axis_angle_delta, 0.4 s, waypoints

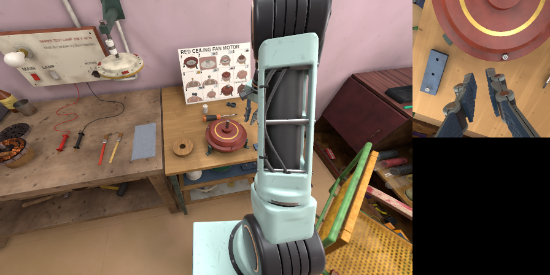R 539 -93 118, -1 0 -100, 69 73 0, 18. Base. Camera -5 132 670, 62 -2 -78, -4 -100 0

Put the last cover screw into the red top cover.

position: -6.6 -9.4 -4.3; rotation: 0.01 0.00 1.00 17.7; gripper: 2.1
base: 0.0 0.0 0.0
